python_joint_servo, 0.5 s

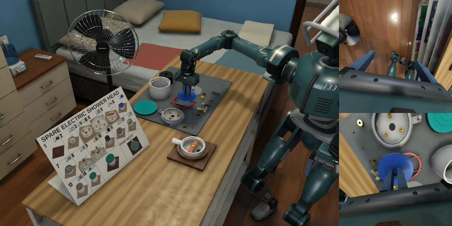R joints 82 94 -81 103 -90 92 -11, 347 -512 903, -1 -1 -100, 35 -94 1, 11. L joints 135 52 -123 102 -64 90 -125, 436 276 1037, 1 0 -100, 22 -98 0, 110. Torso joints 326. Base. Camera 1212 490 1802, -47 -63 -61, -80 60 0
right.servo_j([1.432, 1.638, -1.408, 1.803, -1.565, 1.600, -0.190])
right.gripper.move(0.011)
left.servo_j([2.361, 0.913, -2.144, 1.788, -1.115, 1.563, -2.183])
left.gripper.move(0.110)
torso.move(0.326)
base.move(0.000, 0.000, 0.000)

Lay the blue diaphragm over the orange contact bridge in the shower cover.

right.servo_j([1.469, 1.322, -1.428, 1.801, -1.590, 1.627, 0.122])
right.gripper.move(0.000)
left.servo_j([2.360, 0.914, -2.144, 1.789, -1.116, 1.562, -2.183])
